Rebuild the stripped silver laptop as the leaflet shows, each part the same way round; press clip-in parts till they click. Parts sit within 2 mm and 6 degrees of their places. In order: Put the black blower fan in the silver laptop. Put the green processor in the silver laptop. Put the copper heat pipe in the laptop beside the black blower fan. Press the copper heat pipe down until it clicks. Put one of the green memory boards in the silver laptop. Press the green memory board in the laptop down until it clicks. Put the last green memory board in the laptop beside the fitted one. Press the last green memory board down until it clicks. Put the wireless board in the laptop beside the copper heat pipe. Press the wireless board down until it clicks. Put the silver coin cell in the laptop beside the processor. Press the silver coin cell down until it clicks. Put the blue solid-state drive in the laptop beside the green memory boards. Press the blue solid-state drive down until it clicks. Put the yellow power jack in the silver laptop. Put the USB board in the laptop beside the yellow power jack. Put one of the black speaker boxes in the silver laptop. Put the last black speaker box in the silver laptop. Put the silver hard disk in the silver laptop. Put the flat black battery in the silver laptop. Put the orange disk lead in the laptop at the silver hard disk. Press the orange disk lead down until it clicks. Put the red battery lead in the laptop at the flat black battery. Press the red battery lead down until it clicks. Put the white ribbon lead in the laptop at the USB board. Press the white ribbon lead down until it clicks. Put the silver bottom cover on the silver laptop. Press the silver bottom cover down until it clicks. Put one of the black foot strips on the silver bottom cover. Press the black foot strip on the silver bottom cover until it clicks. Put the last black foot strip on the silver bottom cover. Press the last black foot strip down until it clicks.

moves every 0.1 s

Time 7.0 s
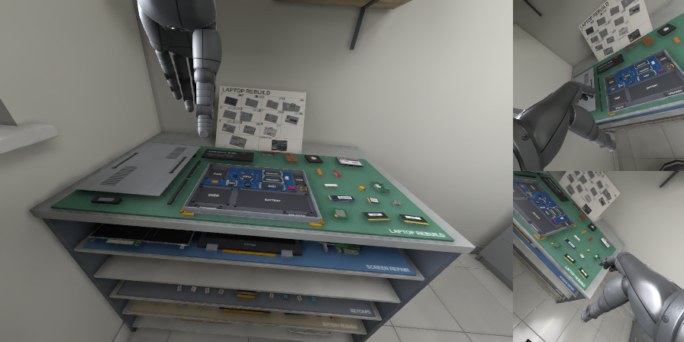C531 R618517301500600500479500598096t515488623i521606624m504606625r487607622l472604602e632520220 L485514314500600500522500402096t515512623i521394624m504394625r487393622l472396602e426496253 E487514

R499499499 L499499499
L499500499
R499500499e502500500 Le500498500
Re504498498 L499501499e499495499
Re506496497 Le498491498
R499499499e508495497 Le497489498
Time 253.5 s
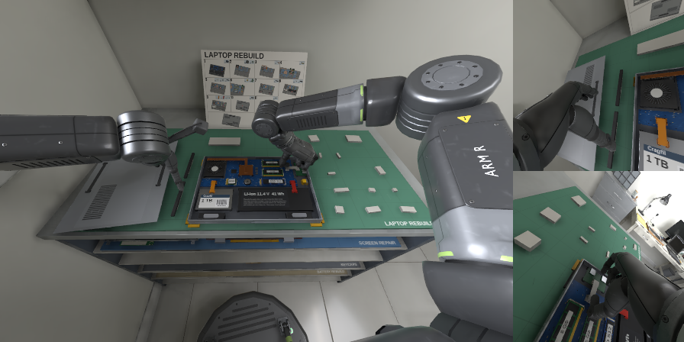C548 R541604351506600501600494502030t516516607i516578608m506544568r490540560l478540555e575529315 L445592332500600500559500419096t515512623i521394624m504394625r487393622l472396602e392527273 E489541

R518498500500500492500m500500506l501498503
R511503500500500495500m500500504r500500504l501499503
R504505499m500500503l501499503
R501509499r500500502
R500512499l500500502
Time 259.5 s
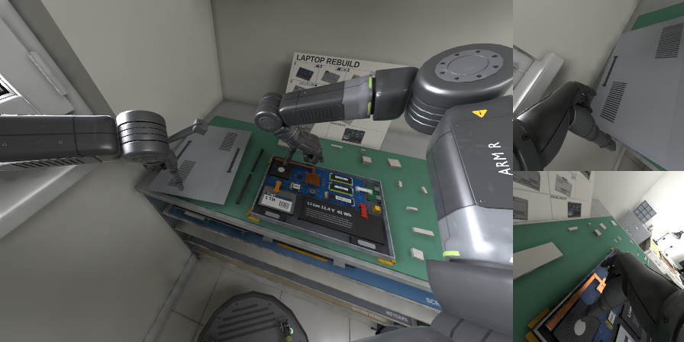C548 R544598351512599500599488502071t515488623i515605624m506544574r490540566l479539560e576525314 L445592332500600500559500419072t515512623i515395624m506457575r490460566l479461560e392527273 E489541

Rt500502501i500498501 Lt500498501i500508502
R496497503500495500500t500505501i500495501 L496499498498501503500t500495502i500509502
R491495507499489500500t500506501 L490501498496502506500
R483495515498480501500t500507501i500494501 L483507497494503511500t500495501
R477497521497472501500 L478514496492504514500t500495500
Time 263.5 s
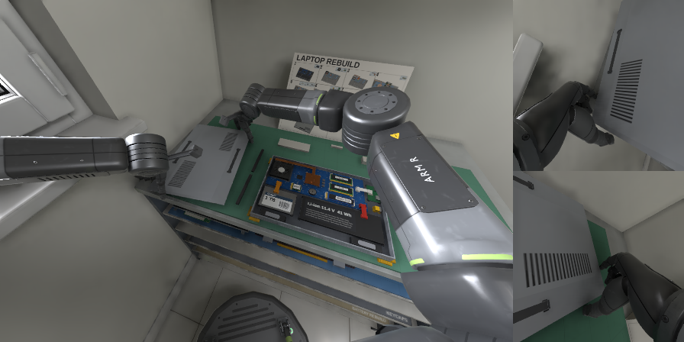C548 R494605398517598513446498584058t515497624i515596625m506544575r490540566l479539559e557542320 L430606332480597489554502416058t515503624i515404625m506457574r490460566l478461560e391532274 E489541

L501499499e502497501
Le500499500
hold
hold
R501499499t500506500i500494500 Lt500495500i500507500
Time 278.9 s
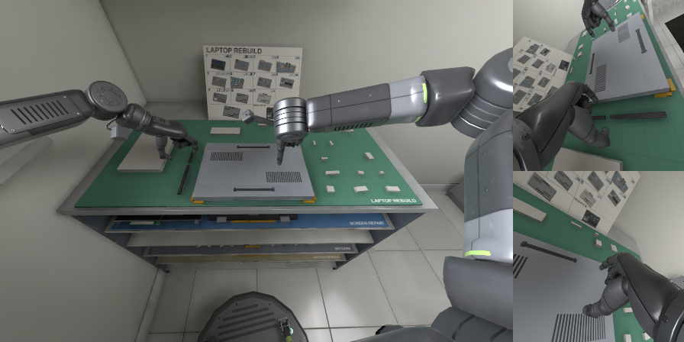C548 R530593358502600507525493596058t515497624i515596625m506543574r490540566l479539560e595523306 L445595352504600502407504463036t516487614i515418618m506456574r490460566l479461559e391535275 E489541

R552499492496459501500 L506515463500535496500t501489493i501509490e495521499
R549499493496461500500 L504519474499524497500t501490498i501510497
R542498495496465500500 L502519487500512498500t501489499i501511500
R532499496498473499500 L500513495500504500500i502511500
R522498497499481499500 Lt501495500i501505500
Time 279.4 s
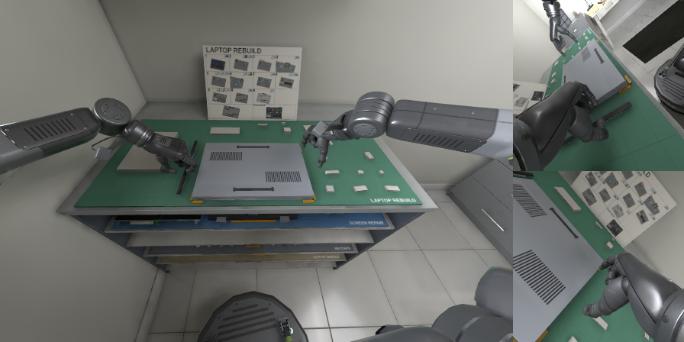C548 R551593355499600501465499594058t515497624i515596625m506543574r490540566l479539560e623534284 L447603341508600500400508498013t517473606i517433608m506456574r490460566l479461559e388543275 E489541

R511498498500489499500 Lt500497500i500504500
R504498499 Lt500502500i500503499
Lt500495496i502512494m500500498r500499498l500499499
Lt500499500i500501500m500499500r500499500l500500501
Lt501495499i501504499m500500499r500500499l500499500
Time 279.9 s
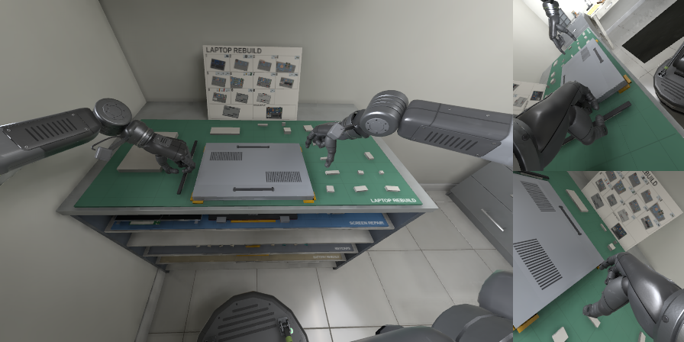C548 R555592354500600501456499590058t515497624i515596625m506543574r490540566l479539560e625536281 L447603341508600500400508498003t517468605i519443605m506456573r490459565l479461559e389543275 E489541

L500499499t500501502i499495503m500500501r500500501l500500501
hold
R499499498 Lr500500501
hold
hold
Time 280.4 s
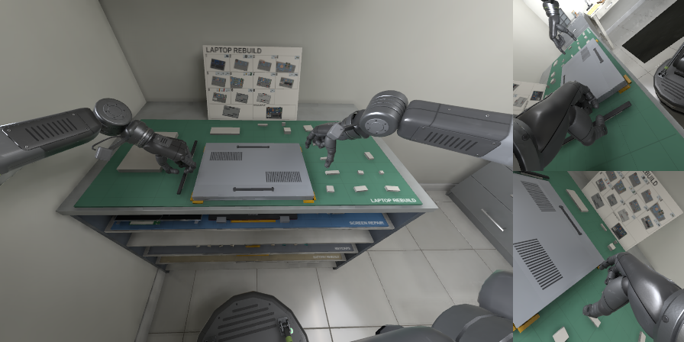C548 R554593354500600501456499590058t515497624i515596625m506543574r490540566l479539560e625536281 L447603341508600500400508498006t518469607i518438608m506456574r490460566l478461560e389543275 E489541

hold
L498507499
L497514499500501499500
L497517499
L498513499
L499508499
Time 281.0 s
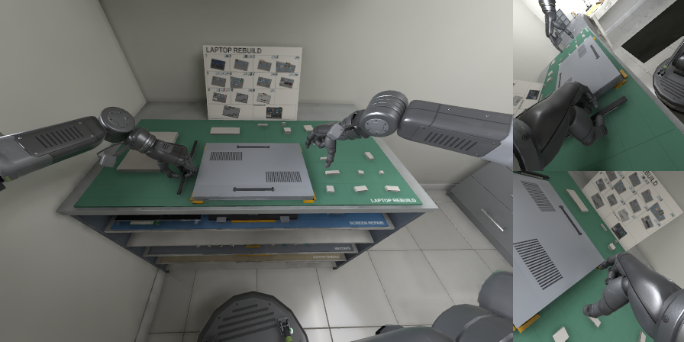C548 R555593354500600501456499590058t515497624i515596625m506543574r490540566l479539560e625536281 L446609341509600500400509499007t518469607i518438608m506456574r490460566l478461560e389547275 E489541

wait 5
L499499499
hold
hold
L499499498t500495500i500505500
hold
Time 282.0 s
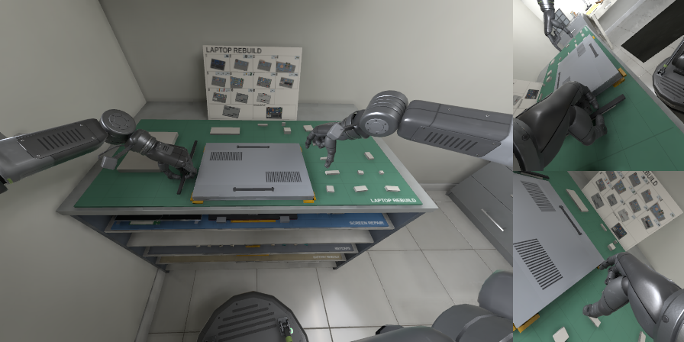C548 R554593354500600501456499590058t515497624i515596625m506543574r490540566l479539560e625536281 L446610341508600500400508499003t518466607i518440608m506456574r490460566l478461560e389547275 E489541

L499499499i501505500
Lt500498500i501505500
Lt500503499i500501499
Lt500500498i500503498m500500499r500500499l500500499
Lt500498498m500500497r500500497l501500497
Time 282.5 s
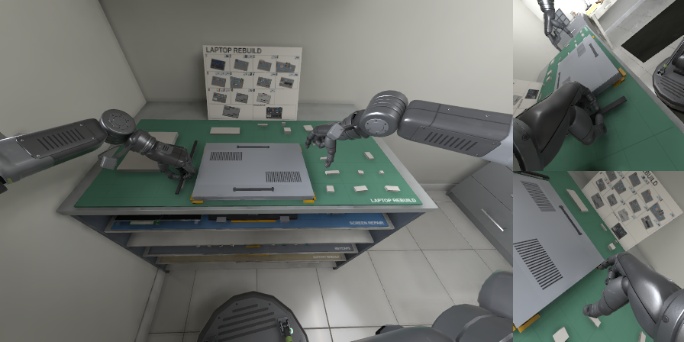C548 R554593354500600501456499590058t515497624i515596625m506543574r490540566l479539560e625536281 L446610341508600500400508499001t517466606i519444607m506456573r490459566l478461559e389547275 E489541

Li501503498
Lt501496499i501504499m500500497r500500497
Li501505498m500500497r500500497l500500498
Lm500500497l500500498
Lt500495498m500500497r500500497l501499498
Lm500500497r500500497l501499498
